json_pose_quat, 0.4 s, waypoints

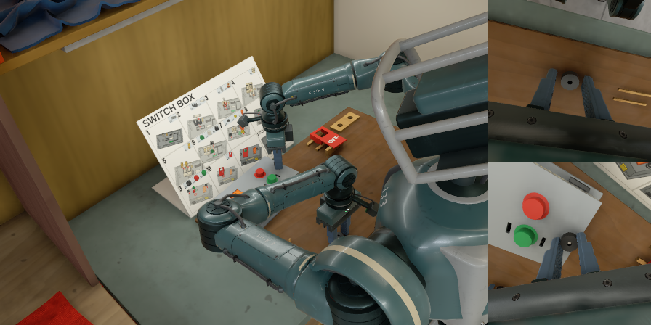R 558 -113 93, 0 0 -100, 71 -71 0, 22. L 304 -55 28, 0 0 -100, 1 100 0, 36. Base. Camera -182 577 957, 61 -47 -64, -68 -72 -12
{"right": {"position": [0.558, -0.113, 0.093], "rotation": [0.000, 0.924, 0.383, -0.001], "gripper": 0.022}, "left": {"position": [0.304, -0.055, 0.028], "rotation": [0.001, -0.005, -1.000, 0.000], "gripper": 0.036}, "base": [0.000, 0.000, 0.000]}

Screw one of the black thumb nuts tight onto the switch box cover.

{"right": {"position": [0.559, -0.113, 0.092], "rotation": [0.000, 0.996, -0.088, -0.001], "gripper": 0.016}, "left": {"position": [0.305, -0.055, 0.028]}}
